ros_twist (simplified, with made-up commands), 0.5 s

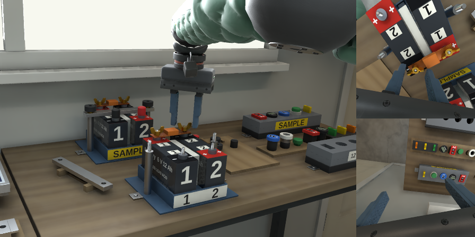R 661 -301 344, 0 0 -100, 0 100 0, 110. L 774 343 134, 0 0 -100, 90 44 0, 38. Base. Camera 250 1044 400, 59 -76 -29, -78 -63 6

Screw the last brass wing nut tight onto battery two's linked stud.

right_twist: {linear: {x: 0.000, y: 0.000, z: 0.000}, angular: {x: 0.00, y: 0.00, z: 0.00}}
right_gripper: {position: 0.110}
left_twist: {linear: {x: 0.000, y: 0.001, z: 0.000}, angular: {x: 0.00, y: 0.00, z: 2.06}}
left_gripper: {position: 0.038}
cmd_vel: {linear: {x: 0.000, y: 0.000}, angular: {z: 0.000}}
